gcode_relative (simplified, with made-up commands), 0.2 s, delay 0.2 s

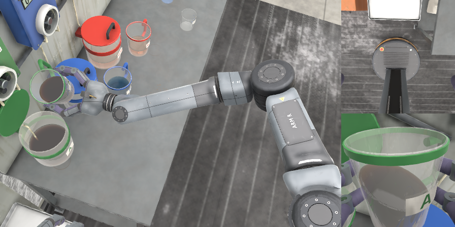R 807 -480 269, 99 2 -13, 7 -90 42, 94, tips 22 -57 176, 22 56 176, -22 53 176, -22 -54 176. L 535 -12 460, 0 0 -100, 0 -100 0, 151, tips 22 88 176, 22 -88 176, -22 -88 176, -22 88 176. Camera 368 -57 1173, 6 -46 -88, -95 -31 10

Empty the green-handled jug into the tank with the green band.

T1 G91 G1 X-0.3 Y2.4 Z-2.7 A-5.3 B-0.5 C0.0 S78.9
